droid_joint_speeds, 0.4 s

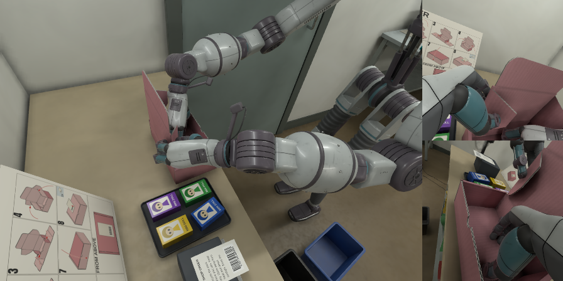R joints 53 14 -38 66 57 -65 -40, 794 -11 824, 0 0 -100, 46 89 0, 55, tips 21 21 154, 30 96 154, 5 96 154. L joints 38 18 -11 85 50 -52 35, 837 129 965, 17 -79 -59, -98 -21 -1, 21, tips 22 -39 152, 30 -80 154, 6 -81 153. Torso joints 551. Base. Camera 892 565 1474, -24 -62 -75, -96 28 7

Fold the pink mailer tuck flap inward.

[0.00, 0.00, 0.00, 0.00, 0.00, 0.00, 0.00, 0.55, 0.000, -0.003, -0.003, 0.000, 0.000, 0.000, 0.000, 0.000, 0.000, -0.04, 0.10, 0.06, 0.04, 0.12, -0.03, -0.06, 0.66, -0.001, 0.025, 0.003, 0.000, -0.017, 0.002, 0.000, -0.014, 0.002, 0.000, 0.000, 0.000, 0.000]
